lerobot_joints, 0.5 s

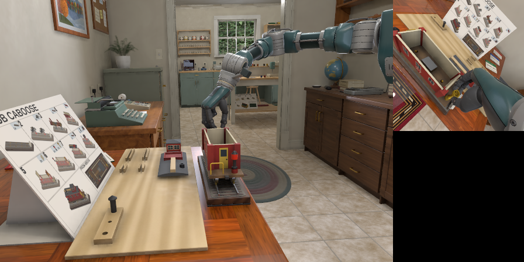R joints 94 61 -108 98 71 -50 43, 581 -267 134, -13 5 -99, 99 7 -13, 13, tips 15 31 124, 25 58 126, 7 60 125, -10 43 56, -22 42 51. Torso joints 673. Base. Camera 936 652 358, -28 -93 -23, -95 30 -3
{"j1.pos": 94.2, "j2.pos": 60.7, "j3.pos": -108.5, "j4.pos": 98.2, "j5.pos": 71.3, "j6.pos": -50.1, "j7.pos": 43.0, "grip.pos": 13, "thumb_x.pos": 14.7, "thumb_y.pos": 31.2, "thumb_z.pos": 124.4, "index_x.pos": 25.1, "index_y.pos": 58.4, "index_z.pos": 126.1, "middle_x.pos": 6.5, "middle_y.pos": 59.5, "middle_z.pos": 125.5, "ring_x.pos": -10.2, "ring_y.pos": 42.9, "ring_z.pos": 55.7, "little_x.pos": -22.0, "little_y.pos": 41.8, "little_z.pos": 50.5, "t1.pos": 673.0, "forward.pos": 0.0, "left.pos": 0.0, "turn_left.pos": 0.0}

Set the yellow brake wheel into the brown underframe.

{"j1.pos": 91.8, "j2.pos": 65.2, "j3.pos": -108.1, "j4.pos": 107.5, "j5.pos": 52.6, "j6.pos": -47.0, "j7.pos": 55.2, "grip.pos": 0, "thumb_x.pos": 18.1, "thumb_y.pos": 46.3, "thumb_z.pos": 119.5, "index_x.pos": 22.1, "index_y.pos": 46.7, "index_z.pos": 122.0, "middle_x.pos": 6.3, "middle_y.pos": 55.3, "middle_z.pos": 123.9, "ring_x.pos": -10.6, "ring_y.pos": 42.4, "ring_z.pos": 56.1, "little_x.pos": -21.6, "little_y.pos": 41.5, "little_z.pos": 50.7, "t1.pos": 673.0, "forward.pos": 0.0, "left.pos": 0.0, "turn_left.pos": 0.0}
